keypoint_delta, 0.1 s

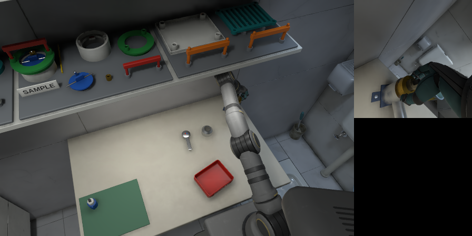R 304 944 789, 0 100 0, 94 0 35, 40, tips 13 11 104, 18 65 106, 3 64 106. Base. Camera 1053, 1 81 58, 100 -1 0

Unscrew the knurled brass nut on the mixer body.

R499499501520501495480501504t502529493i499479495m500487496 B500500500
